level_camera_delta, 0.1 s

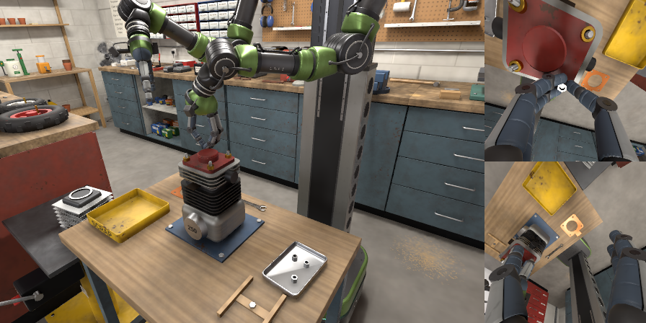R -283 164 833, 0 100 0, -28 0 96, 126, tips 0 -75 146, 12 74 147, -12 74 147. L -114 295 733, 1 100 0, -93 1 37, 0, tips 0 9 145, 12 -6 146, -12 -12 147. Base. Camera 549, -2 44 90, 100 4 0

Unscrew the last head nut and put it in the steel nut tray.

R501500500500500500500i500500500m500500500 L501499500500450502499t500486494i500506497m500513495 B500500500
